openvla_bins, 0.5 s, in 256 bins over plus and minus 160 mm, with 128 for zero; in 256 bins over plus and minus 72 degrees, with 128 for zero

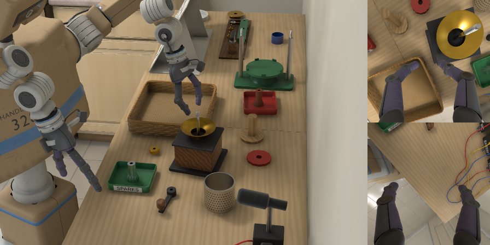R -241 129 1348, 32 83 47, 66 16 -73, 126, tips 0 -74 146, 0 74 147. L 26 -51 1726, 29 87 40, -53 49 -69, 42, tips 0 30 146, 0 -29 147. Base. Camera 1025, -3 -84 -54

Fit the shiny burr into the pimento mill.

128 128 128 128 128 128 255 128 128 128 128 128 128 56 171 70 127 151 143 84 128 128 128 128 128 128 128 128 128
